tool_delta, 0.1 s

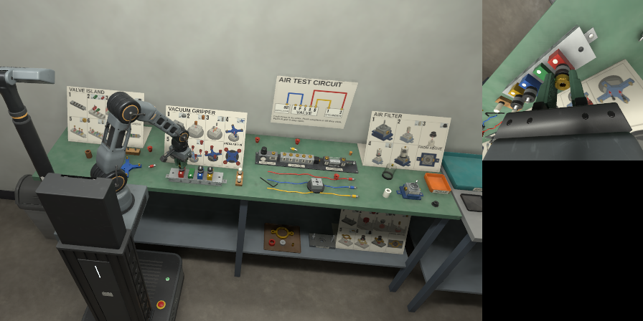R -229 1221 1268, -1 100 -1, -85 0 53, 24. Base. Camera 1323, 4 68 73, 100 -5 0

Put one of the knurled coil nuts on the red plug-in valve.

R499500500500500500515 B500500500
